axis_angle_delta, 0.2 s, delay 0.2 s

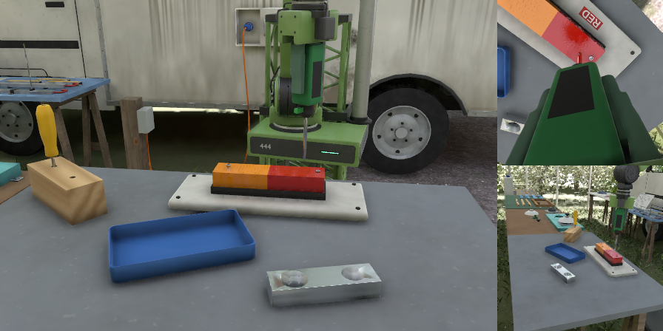R 662 159 226, 1 1 -100, -90 44 0, 41. Base. Camera 1455 323 383, -88 -31 -35, -33 94 -1

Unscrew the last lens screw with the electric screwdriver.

position: -0.4 2.7 0.0; rotation: 0.60 0.67 -0.43 0.5; gripper: 3.2
base: 0.0 0.0 0.0
